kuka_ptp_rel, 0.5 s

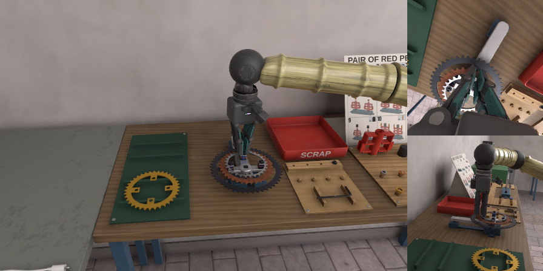R joints 109 31 87 97 107 94 -114, 734 -36 92, 0 0 -100, 1 -100 0, 8. Torso joints 431. Camera 119 229 558, 81 -20 -55, -25 -97 -2

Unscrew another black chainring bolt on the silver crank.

PTP_REL {A1 -1.60, A2 -0.61, A3 2.29, A4 -0.09, A5 -1.22, A6 1.63, A7 -26.70}
GRIP(0.0)
SET_torso({t1 -0.8})
